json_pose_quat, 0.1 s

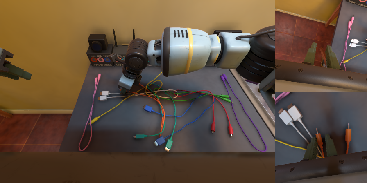R 495 59 17, 9 28 -95, 95 -31 0, 22. L 418 348 187, 35 0 -94, 1 -100 0, 25. Base. Head 0 55. Camera 192 0 429, 57 0 -82, 0 -100 0
{"right": {"position": [0.495, 0.059, 0.017], "rotation": [0.089, -0.801, -0.579, -0.123], "gripper": 0.022}, "left": {"position": [0.418, 0.348, 0.187], "rotation": [0.002, 0.984, 0.005, 0.178], "gripper": 0.025}, "base": [0.000, 0.000, 0.000], "head": [0.001, 0.964]}

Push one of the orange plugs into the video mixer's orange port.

{"right": {"position": [0.496, 0.058, 0.014], "rotation": [0.087, -0.803, -0.577, -0.123], "gripper": 0.021}, "left": {"position": [0.418, 0.348, 0.186]}, "head": [0.001, 0.963]}
